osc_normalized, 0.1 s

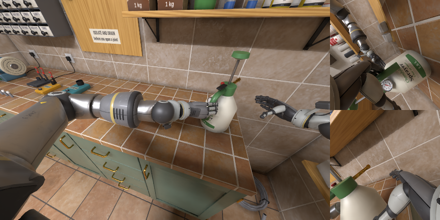R 692 -219 161, 13 94 -32, 99 -14 0, 81, tips 13 -31 89, 18 110 90, 4 111 91, -10 111 87, -26 105 70. L 620 -4 158, 95 -15 -26, 17 99 4, 81, tips 13 10 103, 17 -90 104, 3 -89 106, -11 -90 103, -23 -87 86. Camera 225 27 442, 73 24 -64, 32 -95 0

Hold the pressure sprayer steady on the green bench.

[0.000, 0.000, 0.000, 0.000, 0.000, 0.000, -1.00, 0.000, 0.000, 0.000, 0.000, 0.000, 0.000, 0.000, 0.000, 0.000, 0.000, 0.000, 0.000, 0.000, 0.000, 0.000, 0.063, 0.062, 0.000, 0.001, -0.001, -0.070, -1.00, 0.000, 0.000, 0.000, 0.006, 0.002, -0.002, 0.000, 0.000, 0.000, 0.000, 0.000, 0.000, 0.000, 0.000, 0.000]
